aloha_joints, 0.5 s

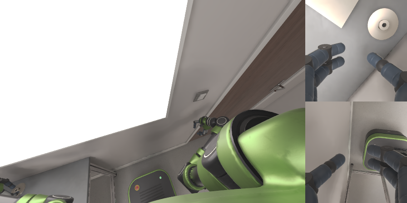R joints 62 -6 120 46 -99 123, 317 -464 928, 7 14 -99, -98 -18 -9, 32, tips 0 -25 146, 12 24 146, -12 24 146. L joints 64 21 83 16 -70 142, 344 735 906, -11 9 -99, 87 49 -5, 33, tips 0 25 145, 12 -24 147, -12 -25 146. Torso joints 677. Base. Camera 105 -24 1678, 61 -21 -77, -32 -95 0
[1.114, 0.369, 1.455, 0.281, -1.224, 2.470, 0.26, 0.000, 0.025, 0.145, 0.012, -0.024, 0.147, -0.012, -0.025, 0.146, 1.086, -0.112, 2.086, 0.799, -1.733, 2.152, 0.26, 0.000, -0.025, 0.146, 0.012, 0.024, 0.146, -0.012, 0.024, 0.146, 0.677, 0.000, 0.000, 0.000]

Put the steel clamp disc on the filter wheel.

[1.119, 0.620, 0.892, 0.147, -0.852, 2.855, 0.26, 0.000, 0.025, 0.145, 0.012, -0.024, 0.146, -0.012, -0.025, 0.146, 1.087, -0.112, 2.087, 0.799, -1.734, 2.151, 0.26, 0.000, -0.026, 0.145, 0.012, 0.024, 0.146, -0.012, 0.025, 0.146, 0.677, 0.000, 0.000, 0.000]
